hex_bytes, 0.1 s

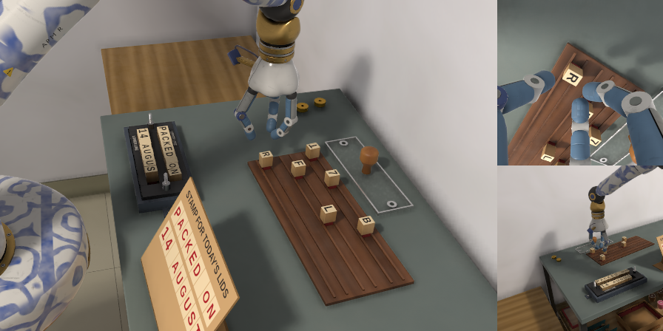R 57 609 912, -1 100 1, 93 1 36, 23, tips 0 -36 147, 10 6 147, -10 6 147. Base. Camera 1499, 2 61 80, 100 -3 0

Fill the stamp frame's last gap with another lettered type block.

7DF9228017F78017E5D5D800800800800800800800800800800800800
